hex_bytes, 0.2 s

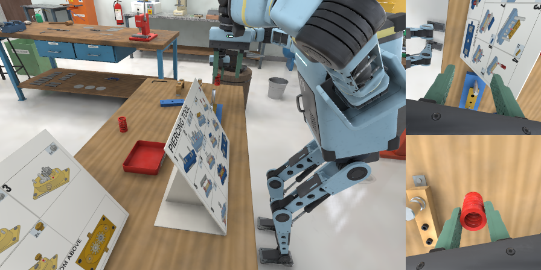R 110 452 1286, 0 100 0, 100 0 6, 33. L 82 219 668, 1 100 0, -99 1 12, 54. Base. Camera 1380, 3 56 83, 100 -5 0

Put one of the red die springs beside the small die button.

5D47B36DC8067F9804FFF800800800800800800830800800800
